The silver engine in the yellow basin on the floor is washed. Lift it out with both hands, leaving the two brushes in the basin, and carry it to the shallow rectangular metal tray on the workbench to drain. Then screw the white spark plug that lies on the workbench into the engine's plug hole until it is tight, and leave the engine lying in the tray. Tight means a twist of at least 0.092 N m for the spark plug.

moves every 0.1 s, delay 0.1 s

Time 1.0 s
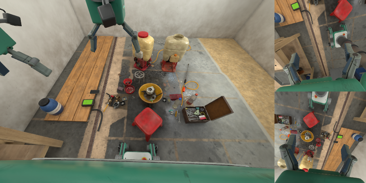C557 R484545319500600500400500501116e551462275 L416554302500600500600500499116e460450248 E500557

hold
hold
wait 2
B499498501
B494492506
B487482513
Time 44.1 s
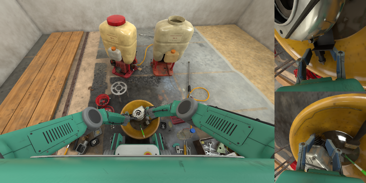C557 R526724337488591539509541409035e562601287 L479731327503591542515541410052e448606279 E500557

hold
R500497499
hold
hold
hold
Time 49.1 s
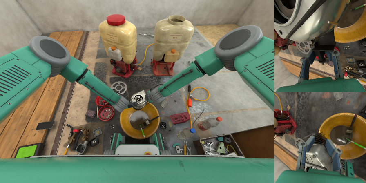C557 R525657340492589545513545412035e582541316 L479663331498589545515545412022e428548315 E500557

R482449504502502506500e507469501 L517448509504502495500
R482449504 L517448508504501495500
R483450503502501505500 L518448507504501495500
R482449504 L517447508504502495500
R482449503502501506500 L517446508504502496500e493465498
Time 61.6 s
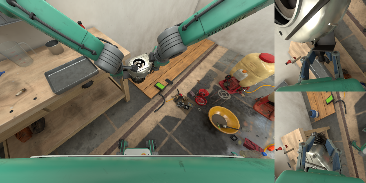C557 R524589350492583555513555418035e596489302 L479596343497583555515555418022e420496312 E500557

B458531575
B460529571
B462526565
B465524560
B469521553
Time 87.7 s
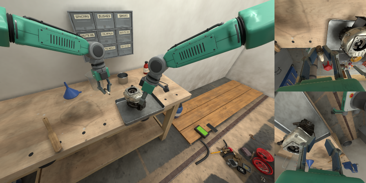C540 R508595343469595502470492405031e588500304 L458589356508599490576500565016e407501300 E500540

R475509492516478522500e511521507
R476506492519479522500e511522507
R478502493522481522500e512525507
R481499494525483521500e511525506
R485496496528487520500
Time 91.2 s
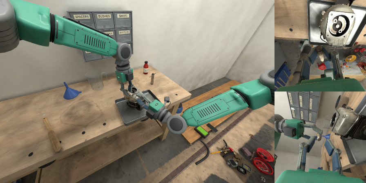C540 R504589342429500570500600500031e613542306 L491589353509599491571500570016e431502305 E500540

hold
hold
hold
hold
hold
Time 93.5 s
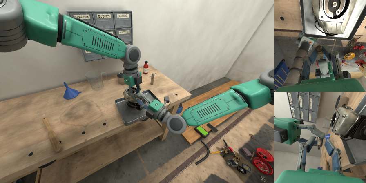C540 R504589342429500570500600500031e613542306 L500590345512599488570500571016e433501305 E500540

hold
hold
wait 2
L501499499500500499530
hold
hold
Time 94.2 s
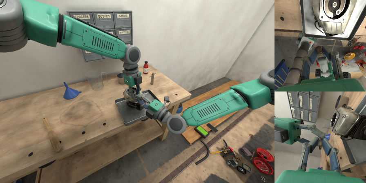C540 R504589342429500570500600500012e613542306 L500590345512599488570500571016e433502305 E500540

L501498499
hold
hold
hold
hold
R504499497 L495494506500499501540
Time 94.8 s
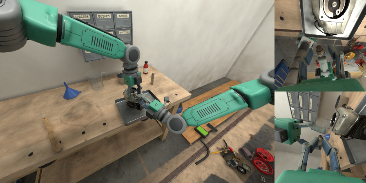C540 R504589342429500570500600500012e613542306 L500589345512599488570499571046e433502305 E500540

R506500494 L489488512500499501540
R509503494 L488488516501500500540
R511509495 L492493517501501501540
R516520498 L498500517502500503540
R522531500 L505506516504500504530
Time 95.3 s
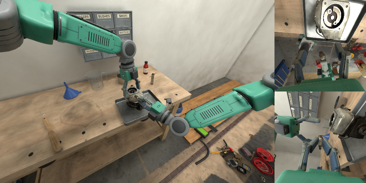C540 R507591340429500570500600500012e616543305 L495586352512599489570500571086e431502305 E500540

R525536501e509523493 L508510516505500505500
R525537501e509524492 L509511516505500505500
R524537502e507521493 L509511516504500505500
R522536501e504520494 L508510516504500504500
R519530501e503516495 L507509513504500503500
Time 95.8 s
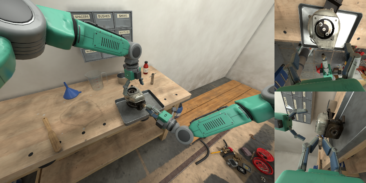C540 R519610341429500570500600500012e621554301 L498591361504600496570501571116e441507307 E500540

R514522500e502512496 L505506509504500503500
R508511500 L503503504
R503503499
hold
R500499499
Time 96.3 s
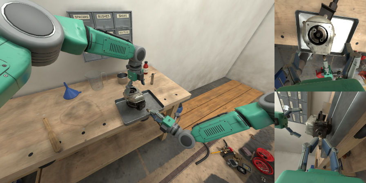C540 R524620341429500570500600500012e622559299 L499594366499600500570500571116e446511307 E500540

R500499499498500502500 L501501499
R501499499485500515500 L502510499
R501499499471500529500 L503519499
R502500499463500537500e510512490 L502522499500501500500
R502499500462500538500 L502520499
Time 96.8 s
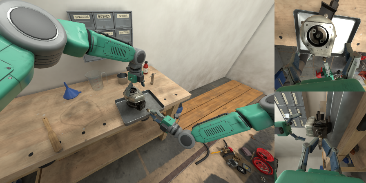C540 R524620341429500570473592472012e625562297 L500599366500600500570500571116e447515308 E500540

R501499499462500538500 L502519498e498514504
R501499499463500538500 L502519498e498514504
R501500498463500538500 L500518499e499512503
R501499499465500535500 L501515500e500510502
R501499499478500523500 L501509499e500506501
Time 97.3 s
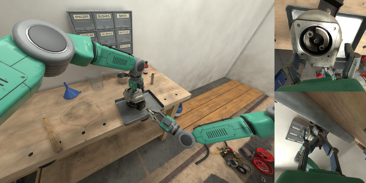C540 R524620341429500571432528432012e628567292 L500609366500600500571500571116e448520309 E500540

R501499499492500509500
hold
R501499499
L501499499500500500460
L501499499500500500460
L501499499500500500460
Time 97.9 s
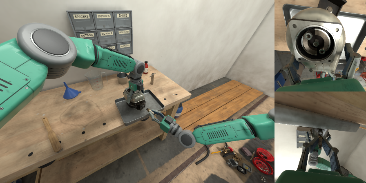C540 R524619341429500570430500429012e629568291 L500611366500600500571500571116e448521310 E500540

hold
hold
L501499499500500500460
L501499499500500500490
L500500500500500500490
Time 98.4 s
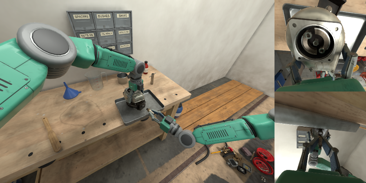C540 R524619341429500570430500429012e629568291 L500611366500600500571500571105e448521310 E500540

L500500500500500500490
hold
hold
hold
hold
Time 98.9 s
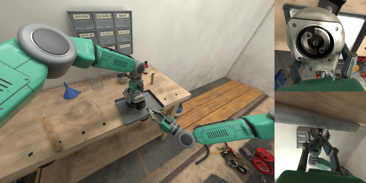C540 R524619342429500570430500429012e629568291 L500611366500600500571500571104e448521310 E500540

R501500499516500484500
R501500499531500469500
R500499500538500462500e493490509
R500499500538500462500
R501499499538500462500
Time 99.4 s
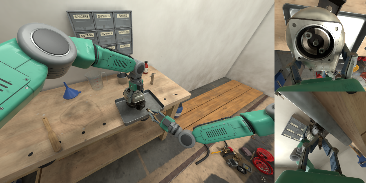C540 R524620341429500570443557442012e627565294 L500611366500600500571500571104e448521310 E500540

R501499499538500462500
R500499499538500461500e490488510
R500499500539500461500
R501500499539500462500
R501500500535500465500e488491509
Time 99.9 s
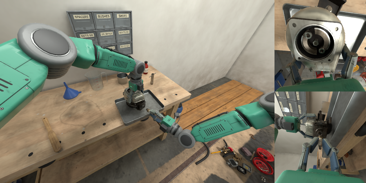C540 R524620341429500570510599510012e620558301 L500611366500600500571500571104e448521310 E500540

R497500503522500477500
R493499506509500491500
R492500507
R493500506
R496500503
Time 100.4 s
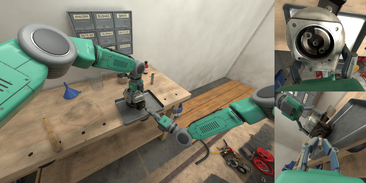C540 R521620344429500570529591529012e616556303 L500611366500600500571500571104e448521310 E500540

hold
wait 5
R500499500
R499499501
hold
R500500501
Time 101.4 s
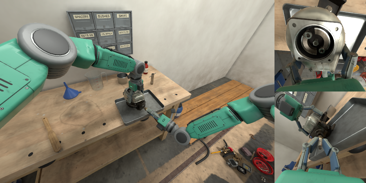C540 R520620345429500570529591529012e615557304 L500611366500600500571500571104e448521310 E500540

R500500501
R499500500
R499501500
R499501500
R498501501
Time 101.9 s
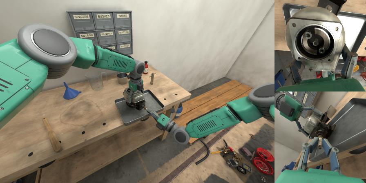C540 R520620346429500570529591529012e614557304 L500611366500600500571500571104e448521310 E500540

hold
R497501501
R501500499
R501500499
hold
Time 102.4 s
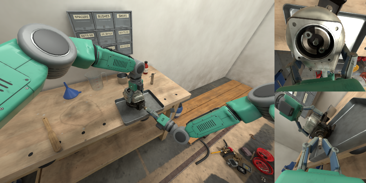C540 R519620346429500570529591529012e614556304 L500611366500600500571500571104e448521310 E500540

hold
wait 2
R500501499
R500501500497500503500
R499501500483500516500
R499500500469500531500
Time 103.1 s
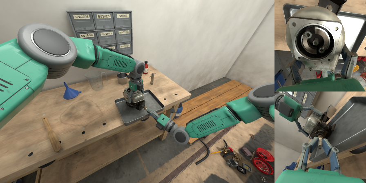C540 R519620346429500570525593525012e614557304 L500611366500600500571500571103e448521310 E500540

R500500501462500538500e512515490
R500500501461500540500
R500500501460500540500
R500500500460500540500e511515489
R500500501460500540500
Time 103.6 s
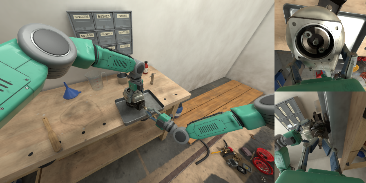C540 R519620346429500570460582459011e620563299 L500611366500600500571500571103e448521310 E500540

R500500500459500540500
R500500501460500540500
R500500501460500540500e508515488
R500500501460500540500
R501500501460500540500
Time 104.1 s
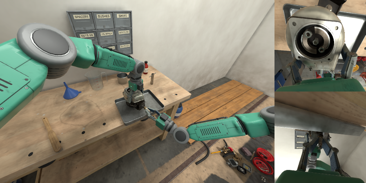C540 R519620346429500570430493429011e625570294 L500611366500600500571500571103e447521310 E500540

R501500501461500540500
R501500501460501540500e505514489
R501500501460501540500
R501500501460500540500
R501500501460500540500
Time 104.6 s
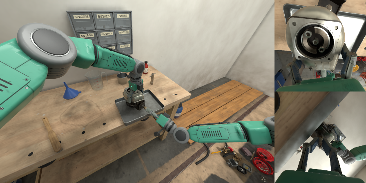C540 R519620346429500570468411468011e628577288 L500610366500600500571500571103e447521310 E500540

R501500501460500540500e503513489
R501500500460500540500
R501500500460501540500
R501500500460501539500e501513489
R501500500461500540500
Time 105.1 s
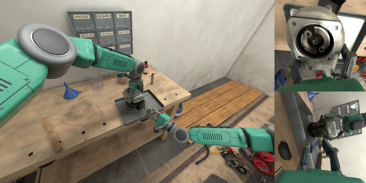C540 R519620346429500571538415538011e630583283 L500610366500600500571500571103e448521310 E500540

R501500500461500540500
R501500500461500540500 L500501500500500500490
R501500501460500540500e500514488
R501501500460500540500
R501501500460500540500
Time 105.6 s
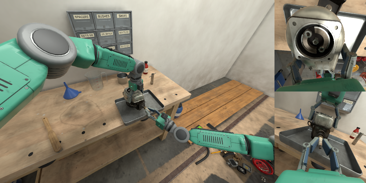C540 R519619346429500570570502571011e630590277 L500610366500600500571500571103e448521310 E500540

R501500500463500537500
R501501500476500523500
Re498505495
hold
hold
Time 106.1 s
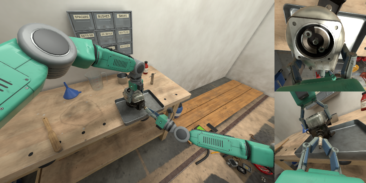C540 R519620346429500570557559558011e630595272 L500611366500600500571500571102e448521310 E500540

hold
R502500499
R503500498
hold
R503501497
hold
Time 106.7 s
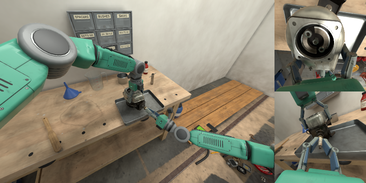C540 R519620346429500570557559557011e630595271 L500611366500600500571500571102e448521310 E500540

hold
R501499499500500500500
hold
hold
hold
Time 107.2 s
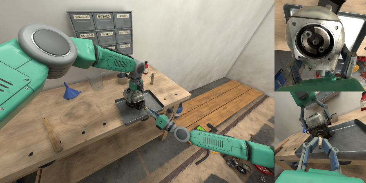C540 R519620346429500570557559557011e630595271 L500611366500600500571500571102e448521310 E500540

R502500499500500500510
hold
hold
hold
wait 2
R501499500507500494500
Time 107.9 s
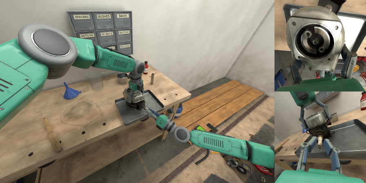C540 R519620346429501570557559557021e630595271 L500611366500600500571500571102e448521310 E500540

R502500499522500479500
R502500498534500466500
R502500499539500461500
R501499500539500461500
R501500500539500461500e499490510
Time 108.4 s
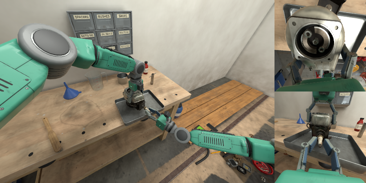C540 R520620346429500570570504571021e631591275 L500611366500600500571500571102e448521310 E500540

R500500499540500460500
R501500499540500460500
R501499500540500460500
R501499500539500461500e498490510
R500499500539500461500
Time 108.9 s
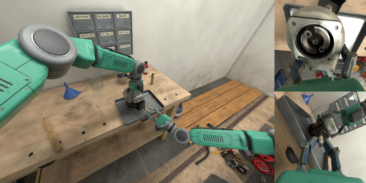C540 R520620346429500570532411532021e630583282 L500611366500600500571500571102e448521310 E500540

R500500499539500460500
R501499500540500460500e497489510
R501499499540499460500
R501500499540500460500
R500500500539500461500
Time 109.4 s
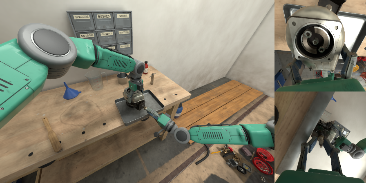C540 R520620346428500570470410469021e629579286 L500611366500600500571500571102e448521310 E500540

R500500500539500461500e495490510
R501499500539500460500
R501499499540500460500
R500499500540500461500e493488510
R500500500539500461500
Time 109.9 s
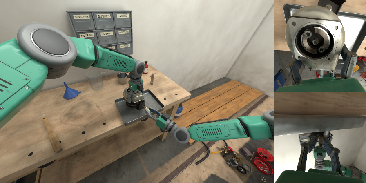C540 R520620346428500570430491429021e626572292 L500611366500600500571500571102e448521310 E500540

R501500499539500460500
R501499499540500460500e492487511
R501499500540500461500
R500500500540500460500e490487511
R500499500540500460500
